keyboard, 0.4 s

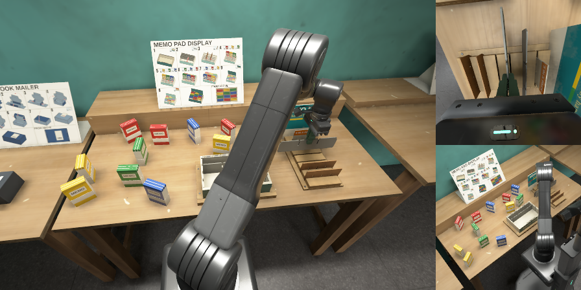R 374 580 621, 0 100 0, -11 0 99, 2. Base. Head -6 44. Camera 698, 0 70 72, 100 0 0

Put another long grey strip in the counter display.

> a77 r28 s28 x2
